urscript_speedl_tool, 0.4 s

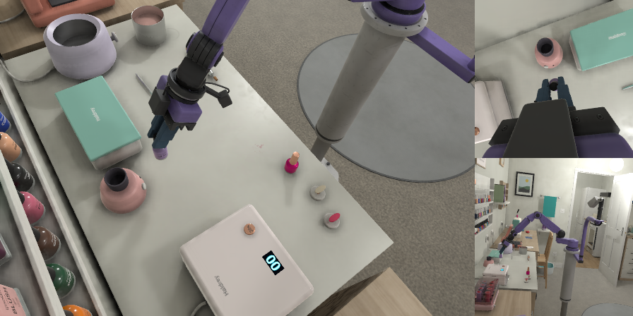R -122 549 372, -44 87 -23, -45 0 89, 18. Camera 695, 6 86 51, 100 -7 0

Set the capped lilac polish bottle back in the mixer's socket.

speedl(in_tool([0.174, -0.018, 0.058, 0.07, -0.01, -0.13]), a=5)
rq_move(255)
